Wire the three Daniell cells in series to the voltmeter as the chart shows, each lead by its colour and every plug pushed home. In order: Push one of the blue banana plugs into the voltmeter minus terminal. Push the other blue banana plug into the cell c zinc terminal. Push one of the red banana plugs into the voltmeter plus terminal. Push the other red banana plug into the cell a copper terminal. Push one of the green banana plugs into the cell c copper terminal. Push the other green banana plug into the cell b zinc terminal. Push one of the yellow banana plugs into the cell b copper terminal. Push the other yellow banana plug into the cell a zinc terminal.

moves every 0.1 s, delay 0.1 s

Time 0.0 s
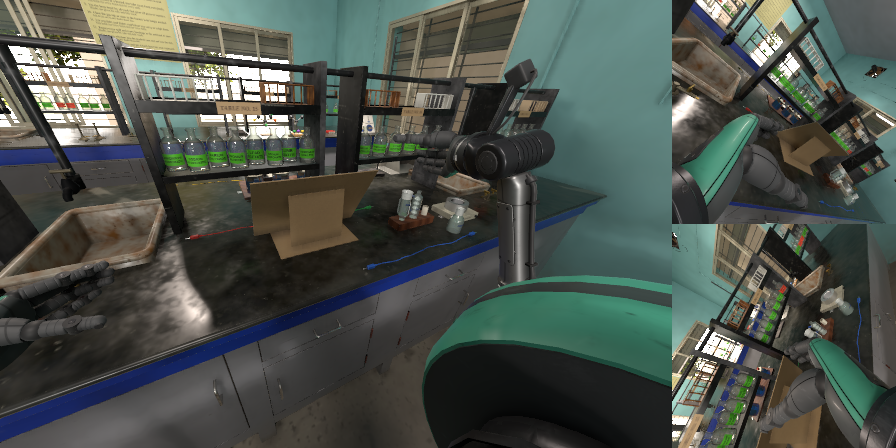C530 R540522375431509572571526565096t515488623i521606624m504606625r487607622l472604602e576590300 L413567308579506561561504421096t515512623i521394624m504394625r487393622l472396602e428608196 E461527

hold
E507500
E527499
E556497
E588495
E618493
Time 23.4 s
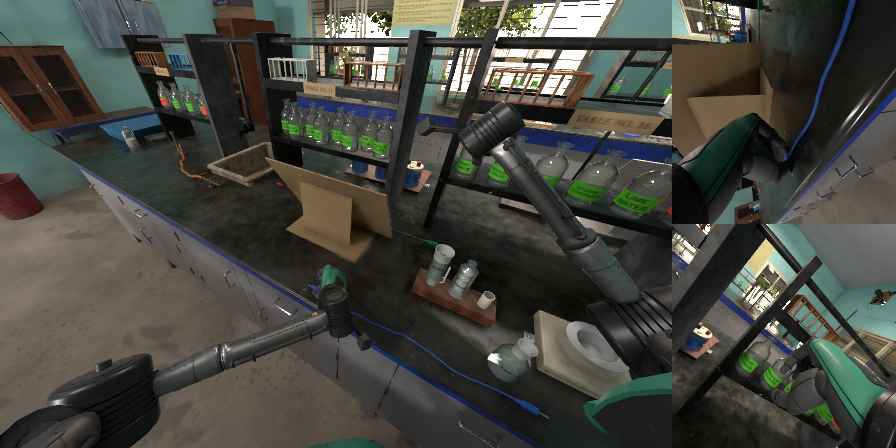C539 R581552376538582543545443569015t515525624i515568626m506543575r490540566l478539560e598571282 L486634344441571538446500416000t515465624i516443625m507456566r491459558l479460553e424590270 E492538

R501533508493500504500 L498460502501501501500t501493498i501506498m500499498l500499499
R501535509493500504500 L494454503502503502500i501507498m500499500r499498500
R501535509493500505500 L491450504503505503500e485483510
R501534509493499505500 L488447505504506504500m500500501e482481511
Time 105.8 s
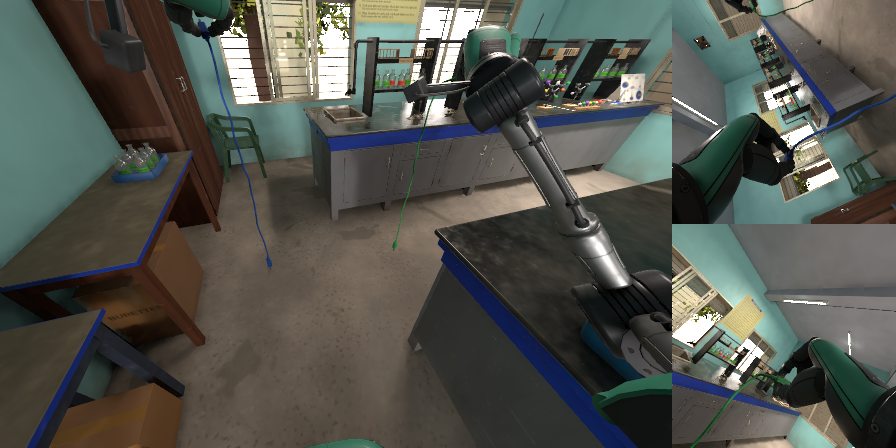C539 R559513380527547584510412546000t515536624i517557625m507545563r489543556l478542551e594568287 L446496367457534584411500454001t515465624i516442625m507455564r490458557l478458552e397535282 E492538

B506501499
B506501499
B506501498
B505501499
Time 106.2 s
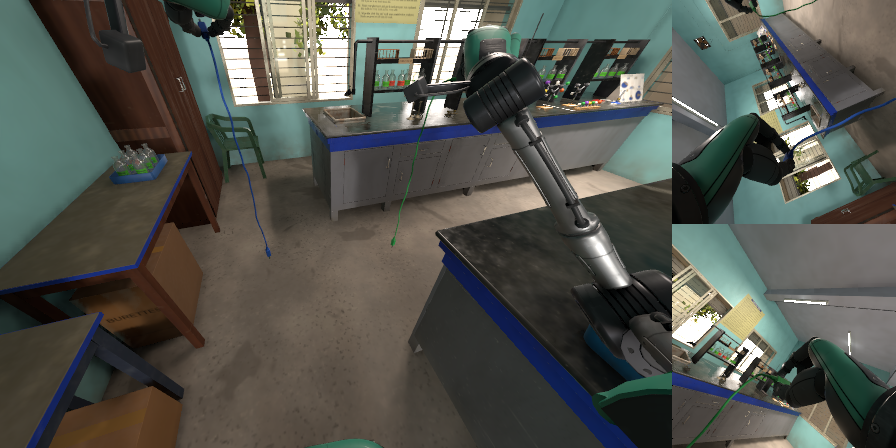C539 R559513380527547584510412546000t515536624i517557625m507545563r489543556l478542551e594568287 L446496367457534584411500454001t515465624i516442625m507455564r490458557l478458552e397535282 E492538

B505501499
B505501499
B505501499
B505501499
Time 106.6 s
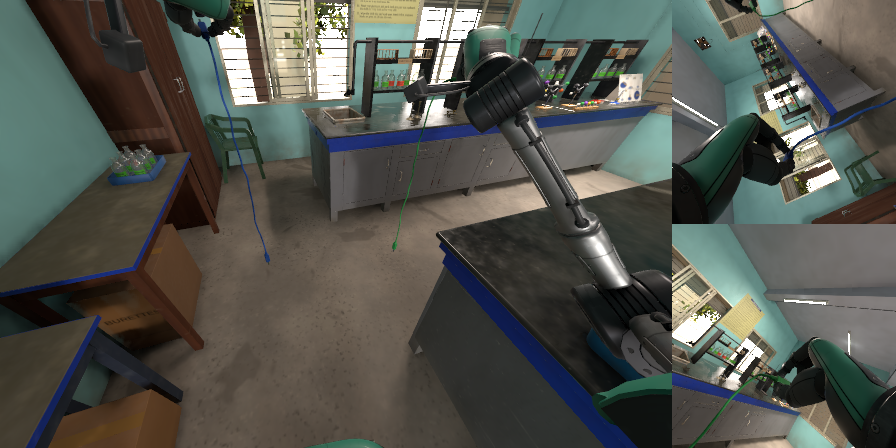C539 R559513380527547584510412546000t515536624i517557625m507545563r489543556l478542551e594568287 L446496367457534584411501454001t515465624i516442625m507455564r490458557l478458552e397535282 E492538

B505500499
B505500499
B504501499
B504501499
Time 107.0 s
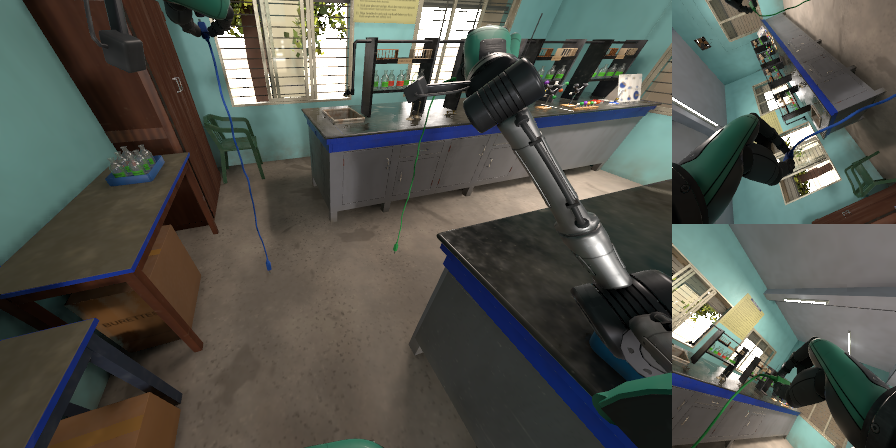C539 R559513380527547584510412546000t515536624i517557625m507545563r489543556l478542551e595568287 L446496367457534584411501454001t515465624i516442625m507455564r490458557l478458552e397535282 E492538

B504501499
B504500500
B503501500
hold
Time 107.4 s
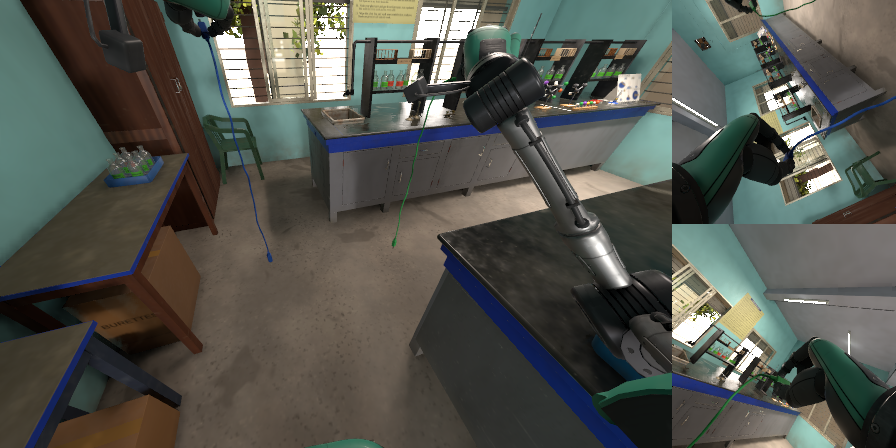C539 R559513380527547584510412546000t515536624i517557625m507545563r489543556l478542551e594568287 L446496367457534584411501454001t515465624i516442625m507455564r490458557l478458552e397535282 E492538

B502500499
B502500499
hold
B501500500
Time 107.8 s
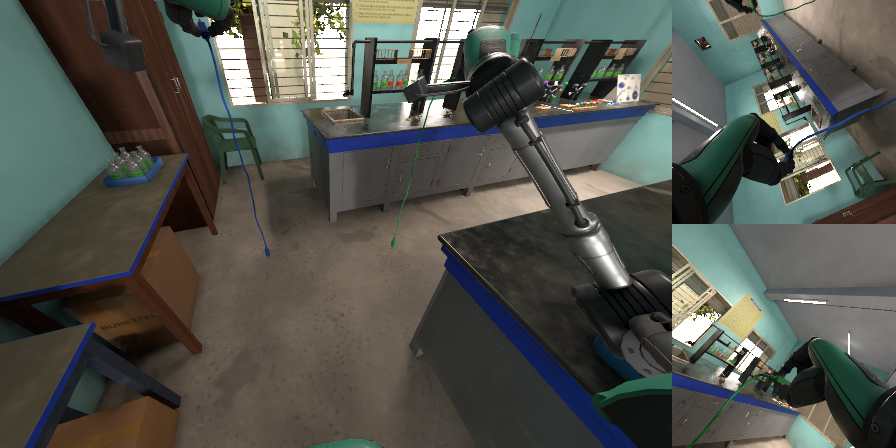C539 R559513380527547584510412546000t515536624i517557625m507545563r489543556l478542551e594568287 L446496367457534584411501454001t515465624i516442625m507455564r490458557l478458552e397535282 E492538

hold
hold
B501501500
B505501499
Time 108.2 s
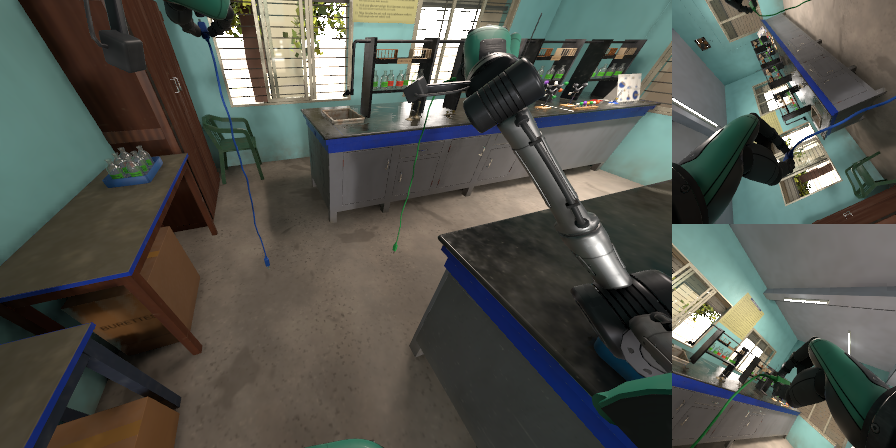C539 R559513380527547584510412546000t515536624i517557625m507545563r489543556l478542551e594568287 L446496367457534584411500454001t515465624i516442625m507455564r490458557l478458552e397535282 E492538

B509502498
B513502497
B517503497
B522503496
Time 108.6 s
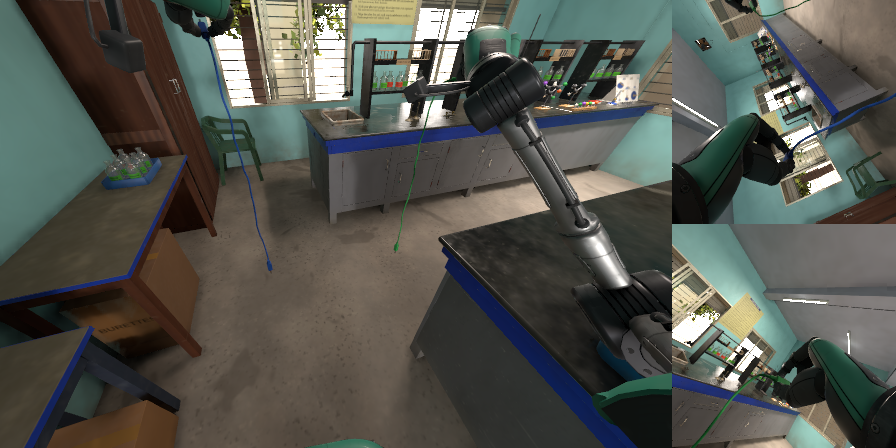C539 R559513380527547584510412546000t515536624i517557625m507545563r489543556l478542551e594568288 L446496367457534584411501454001t515465624i516442625m507455564r490458557l478458552e397535283 E492538

Rt503516494 B526504495
B529505494
B532506494
B535506493
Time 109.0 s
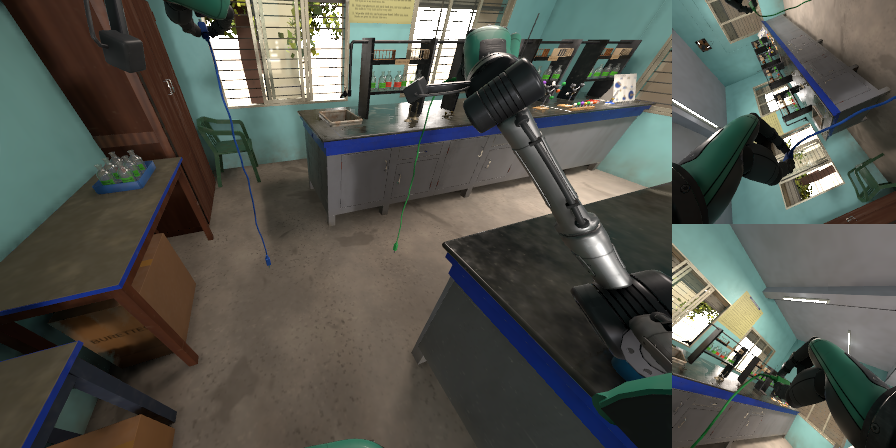C539 R559513380527547584510412546000t515536624i517557625m507545563r489543556l478542551e594568287 L446496367457534584411500454001t515465624i516442625m507455564r490458557l478458552e397535282 E492538

B538506493
B540506492
B542507492
B544507492
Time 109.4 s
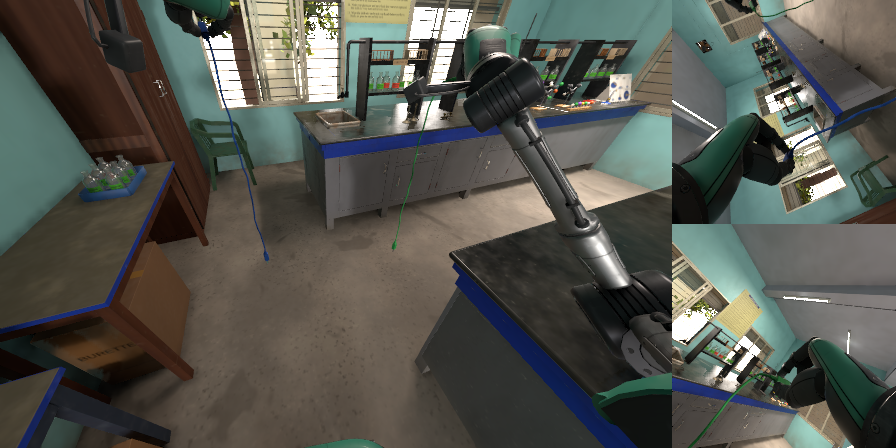C539 R559513380527547584510412546000t515536624i517557625m507545563r489543556l478542551e594568287 L446496367457534584411501454001t515465624i516442625m507455564r490458557l478458552e397535282 E492538

B545507492
B545507491
B545508491
B545508491
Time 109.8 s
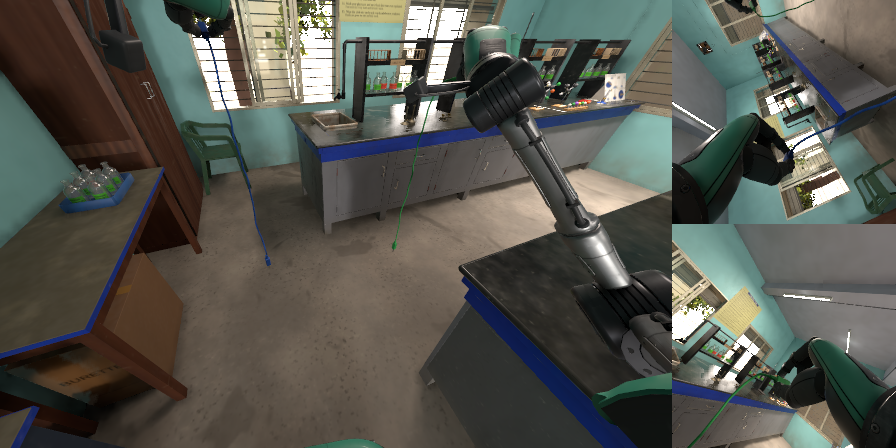C539 R559513380527547584510412546000t515536624i517557625m507545563r489543556l478542551e594568287 L446496367457534584411501454001t515465624i516442625m507455564r490458557l478458552e397535282 E492538

B544507492
B542507492
B540506492
B538506492
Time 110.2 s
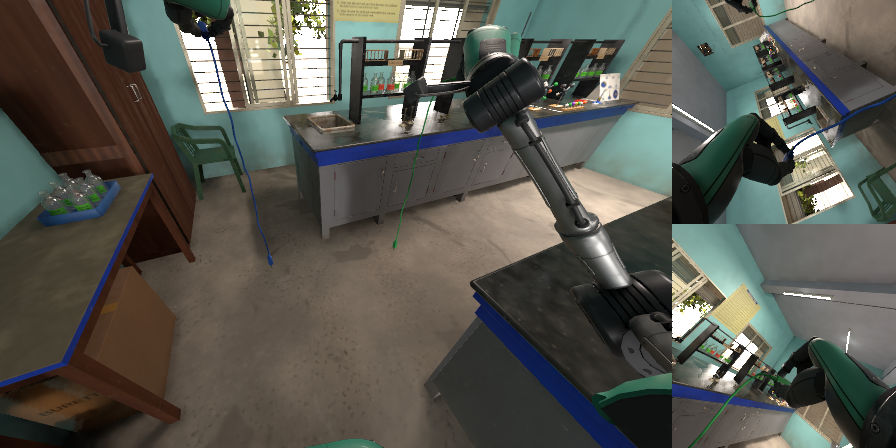C539 R559513380527547584510412546000t515536624i517557625m507545563r489543556l478542551e595568287 L446496367457534584411501454001t515465624i516442625m507455564r490458557l478458552e397535282 E492538

B536506493
B533506494
B530505494
B526504495
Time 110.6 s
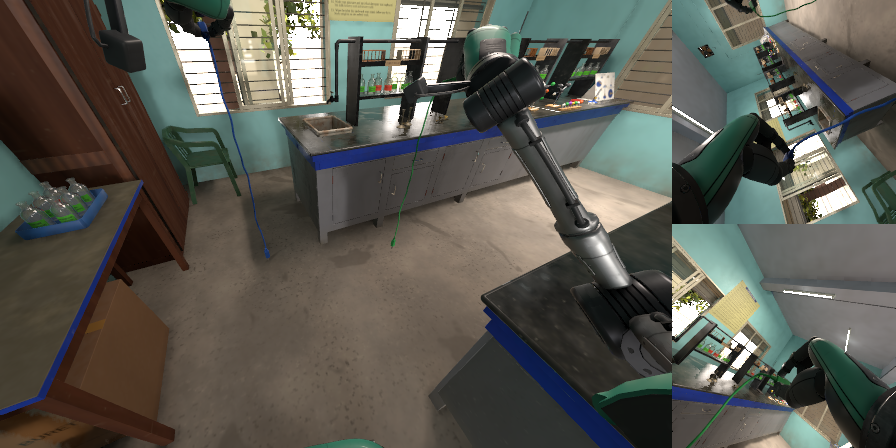C539 R559514380527547584510412546000t515536624i517557625m507545563r489543556l478542551e594568287 L446496367457534584411500454001t515465624i516442625m507455564r490458557l478458552e397535282 E492538

B523504496
B519503497
B514502497
B509501498
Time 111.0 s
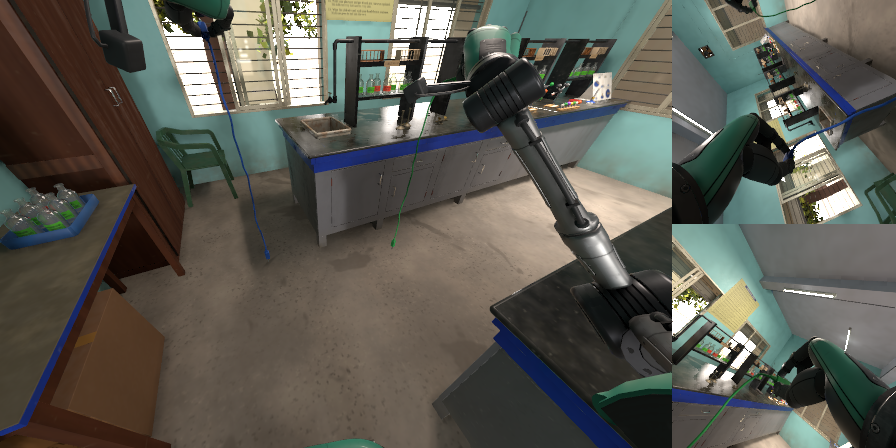C539 R559514380527547584510412546000t515536624i517557625m507545563r489543556l478542551e594568287 L446496367457534584411500454001t515465624i516442625m507455564r490458557l478458552e397535282 E492538

Rt504515495 B505501499
hold
B501500500
B502500500
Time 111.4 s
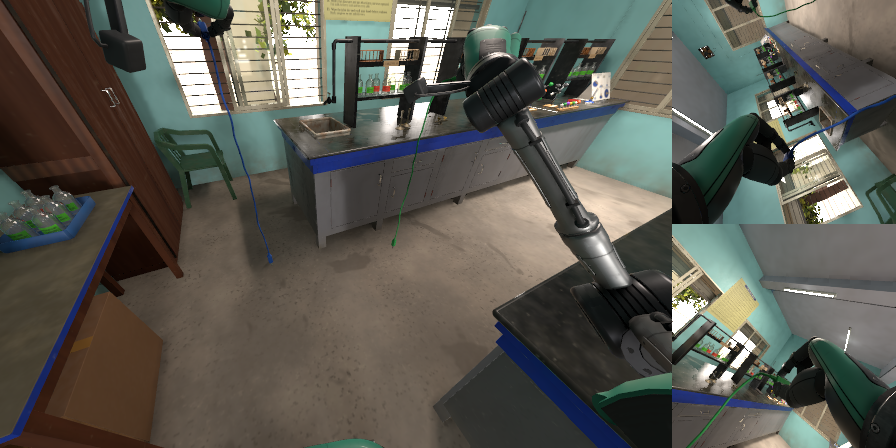C539 R559514380527547584510412546000t516536624i517557625m507545563r489543556l478542551e594568287 L446496367457534584411500454001t515465624i516442625m507455564r490458557l478458552e397535282 E492538

B503501499
B504501499
B505501499
B506501499
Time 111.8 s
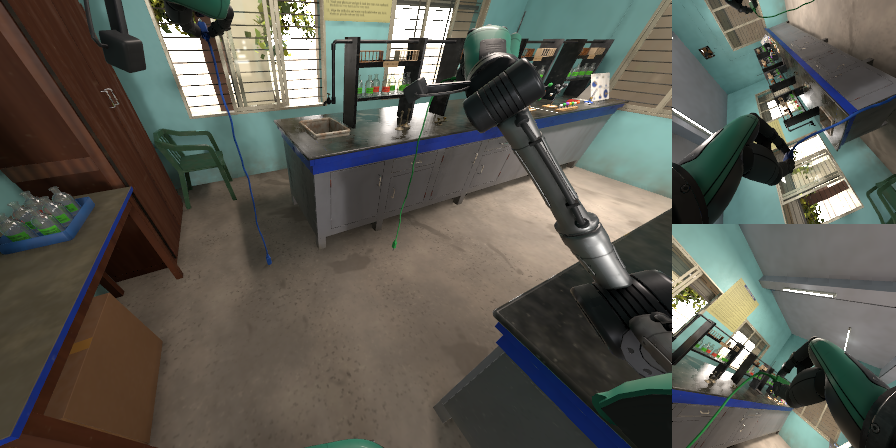C539 R559513380527547584510412546000t517536624i517557625m507545563r489543556l478542551e594568287 L446496367457534584411500454001t515465624i516442625m507455564r490458557l478458552e397535282 E492538

B507501498
B508501498
B509502499
B510502499
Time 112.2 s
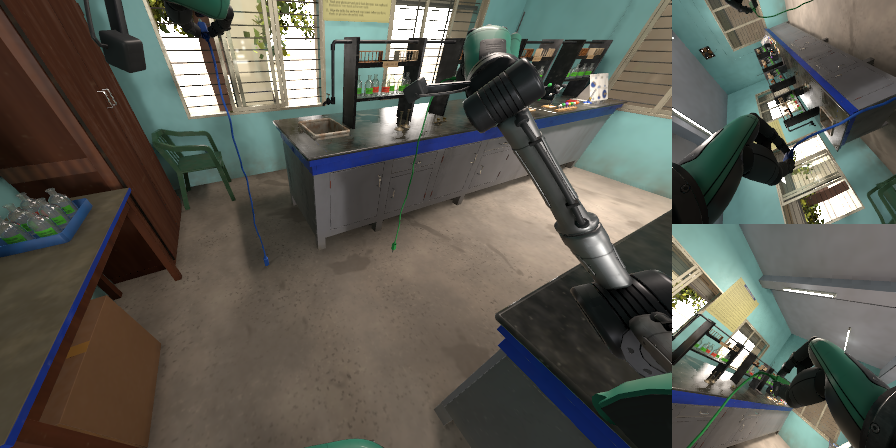C539 R559513380527547584510412546000t517536624i517557625m507545563r489543556l478542551e594568287 L446496367457534584411501454001t515465624i516442625m507455564r490458557l478458552e397535282 E492538

Rt501515494 B510502498
B510501498
B511502498
B511502498
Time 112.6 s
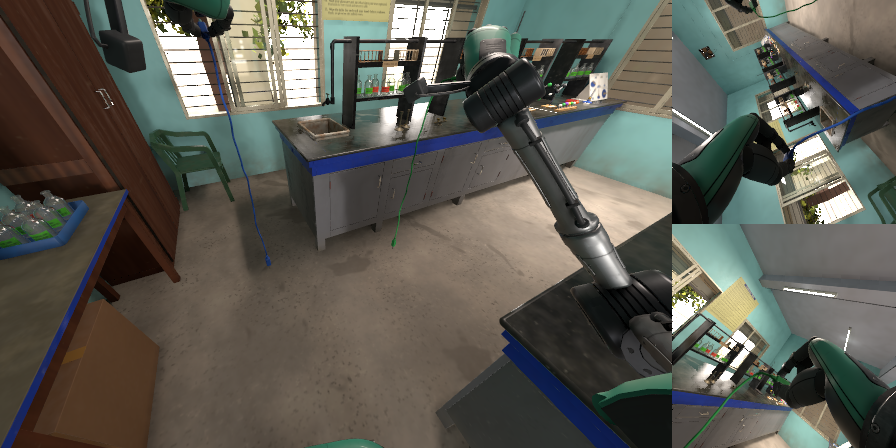C539 R559513380527547584510412546000t516536624i517557625m507545563r489543556l478542551e595568287 L446496367457534584411501454001t515465624i516442625m507455564r490458557l478458552e397535282 E492538

B511502497
B511501498
B512502498
B511502498
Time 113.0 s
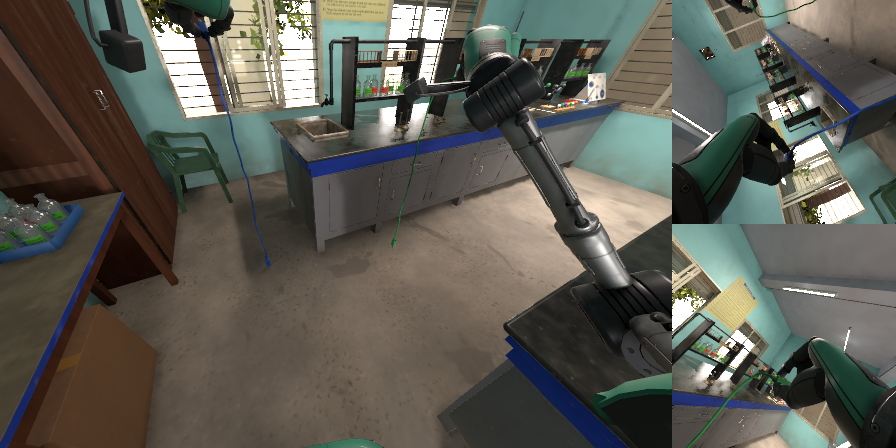C539 R559513380527547584510412546000t516536624i517557625m507545563r489543556l478542551e594568287 L446496367457534584411501454001t515465624i516442625m507455564r490458557l478458552e397535282 E492538

B511502497
B511502498
B510502498
B509501498
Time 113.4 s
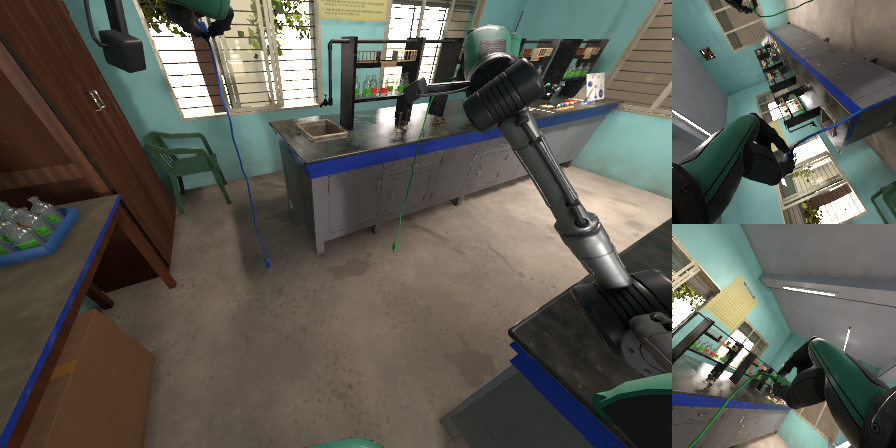C539 R559513380527547584510412546000t516536624i517557625m507545563r489543556l478542551e594568287 L446496367457534584411500454001t515465624i516442625m507455564r490458557l478458552e397535282 E492538

B509501498
B509502499
B507502499
B506501499
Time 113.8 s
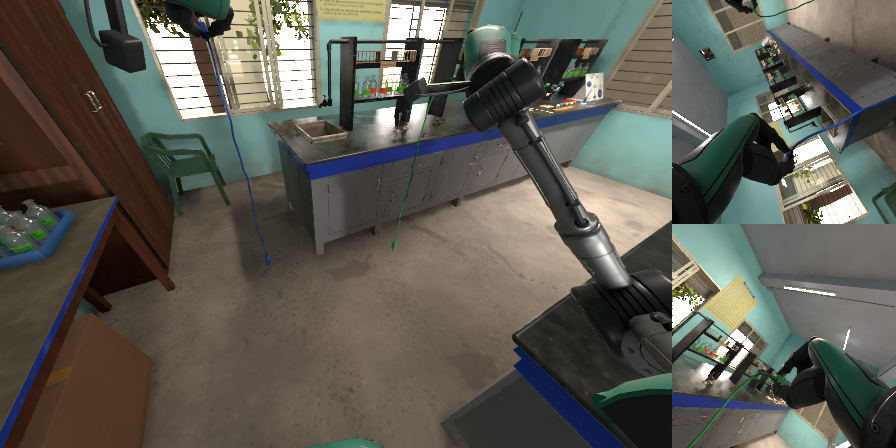C539 R559513380527547584510412546000t516536624i517557625m507545563r489543556l478542551e594568287 L446496367457534584411500454001t515465624i516442625m507455564r490458557l478458552e397535282 E492538

B505501499
B505501499
hold
B502500499
